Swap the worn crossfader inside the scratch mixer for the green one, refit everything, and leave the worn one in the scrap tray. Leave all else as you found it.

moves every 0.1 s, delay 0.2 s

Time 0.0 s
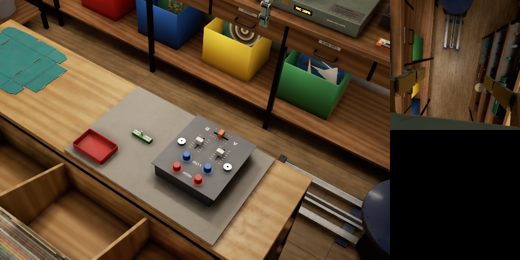C549 R585731606500600500443500418176e673583559

hold
B502500502
B506500509
B512500518
B518500527
B525499536
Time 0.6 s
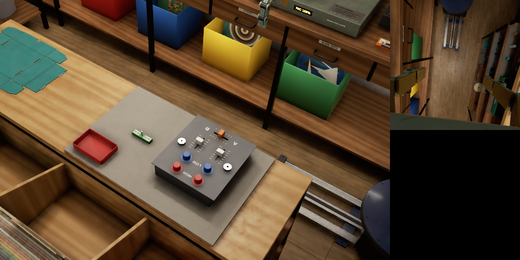C549 R580731602499600500445500416176e669583557

B531498544
B537498551
B542496558
B547492564
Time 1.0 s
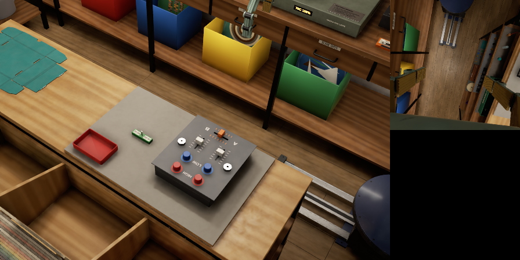C549 R559731584500600500456500410176e653583551

B551490569
B555487574
B557482578
B558478580
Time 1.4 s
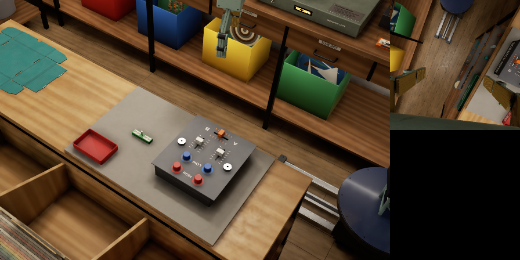C549 R526731548500600501478501402176e629583540

B558474582
B557471583
B555468582
B552464581
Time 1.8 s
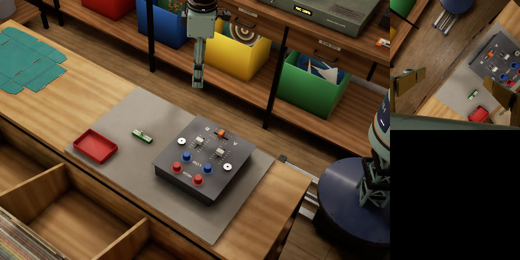C549 R507731516500600501500501400176e606584526

B547462579
B542463575
B537464570
B532464565
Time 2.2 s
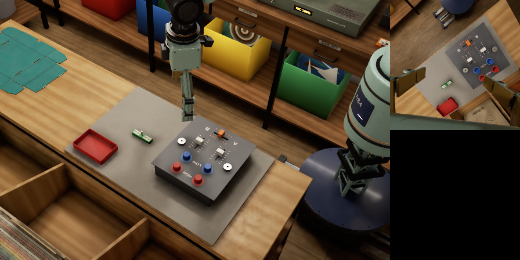C549 R496731476500600501526501403176e590584514

B527466559
B522470553
B517475545
B513479537
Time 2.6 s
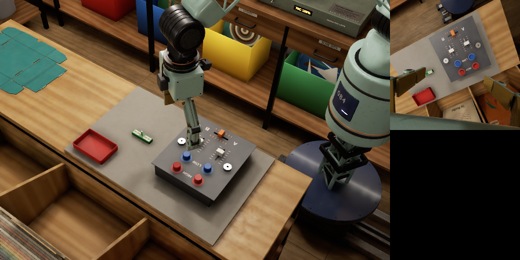C549 R498731455500600501541501409176e584584506

B510483529
B506488520
B503493511
hold
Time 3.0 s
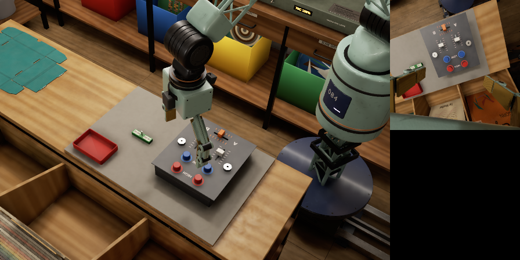C549 R501731443500600501549501413176e583583502

hold
hold
hold
hold
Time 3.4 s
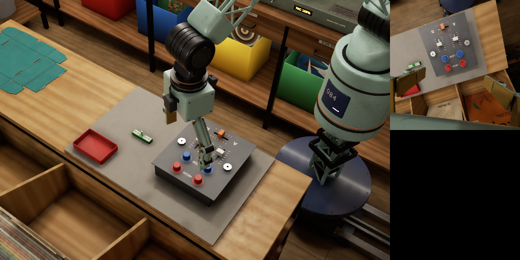C549 R502731443500600500549500413176e582583502

R503500498500496500460
R507500497500491500460
R510500495500487500460
R512500494500485500460
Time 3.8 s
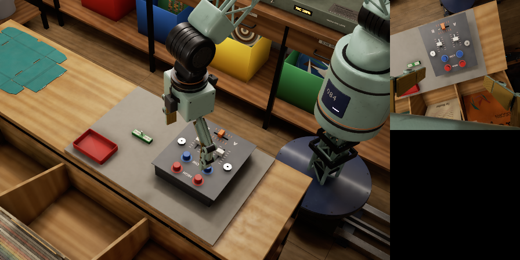C549 R504731442500600500557500418166e583583501

R513502493500484500460
R512506494500484500460
R511518494500484500460
R510532495500486499460
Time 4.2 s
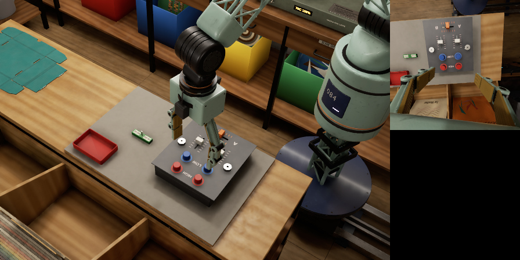C549 R508732439500600500573500432116e586582500

R507542496500492499460
R503543499500497500460
R501536500499499500467
R500526500
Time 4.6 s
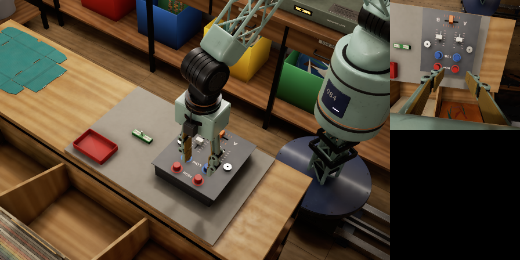C549 R511751438500600501582500443051e582588494

R499512500
R500504500500500501500
hold
hold
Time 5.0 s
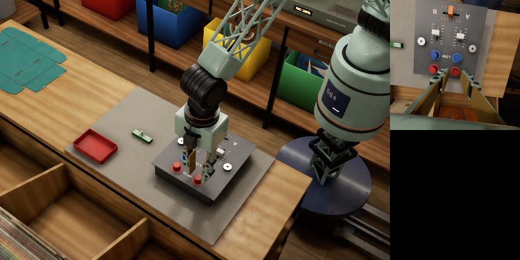C549 R511756438500600500582500443040e579591492

R500507500
R500513500
R500515500
R500512500
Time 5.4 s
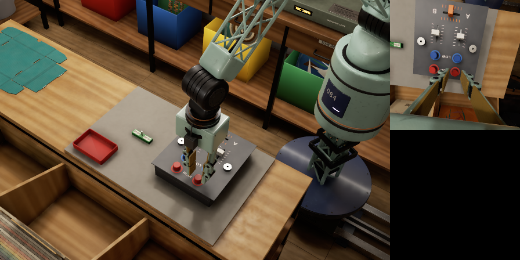C549 R511758437500600500582500443040e578593491

R500507500
R500503500
hold
R500499500500500500460
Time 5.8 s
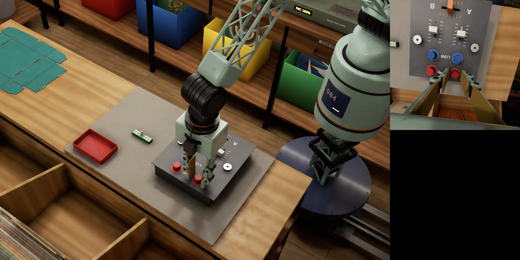C549 R511762438500600500582500443040e577595490

hold
hold
hold
hold
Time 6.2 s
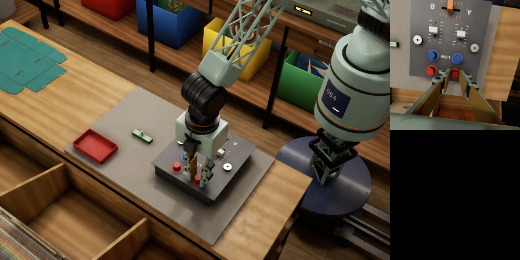C549 R511762437500600500582500443024e577594490

hold
R500498500
R500489500
R499478496
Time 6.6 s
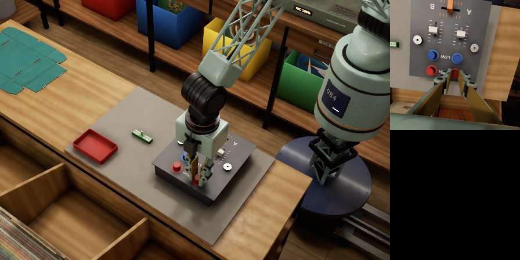C549 R511762437500600500582500443023e577594491

R497477479
R493489459
R492501449
R493510449
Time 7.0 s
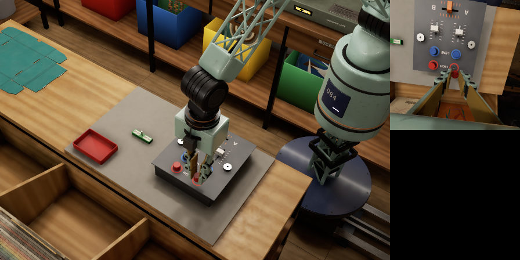C549 R510754429500600500582500443023e579594488

R493525458
R495539469
R497544484
R500540495
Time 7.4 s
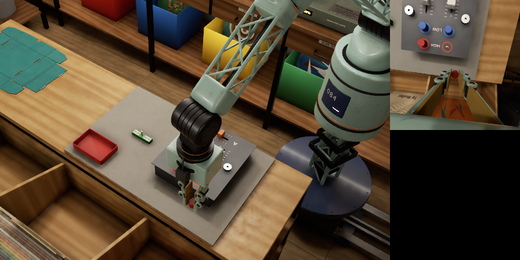C549 R506766410501600502582500443023e575609475

R501529499
R501517500
R500507500
hold
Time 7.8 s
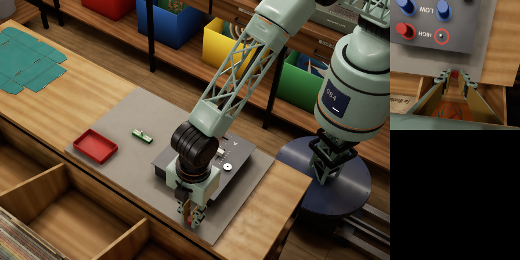C549 R506776410500600500582500443023e572616472

hold
R500501500500500500513
hold
hold
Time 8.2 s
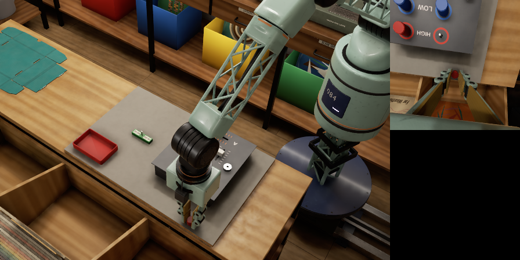C549 R506777410500600500582500443028e572616472

hold
R500497500
R500486500
R500472501
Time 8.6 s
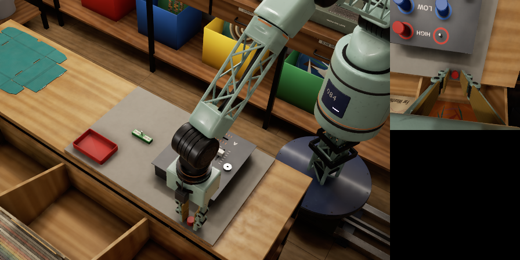C549 R506776410500600500582500443036e572616472

R498460506
R495455514500500500504
R492462528
R488473539
